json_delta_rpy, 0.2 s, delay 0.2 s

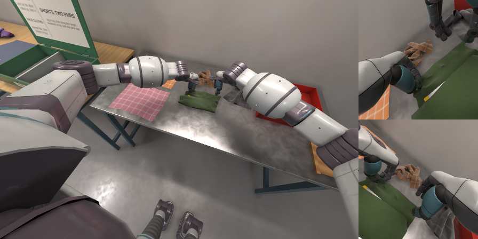R 811 55 81, 3 2 -100, 95 30 4, 40, tips 21 28 153, 29 88 154, 6 88 154. L 799 222 23, 1 -1 -100, -99 10 -1, 0, tips 23 -54 150, 28 -74 155, 6 -70 153. Base. Head 24 57. Camera 156 28 670, 49 22 -84, 41 -91 0

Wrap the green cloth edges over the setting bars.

{"right": {"grip": 0.34}, "left": {"position": {"x": -7.8, "y": -0.4, "z": 12.6}}}
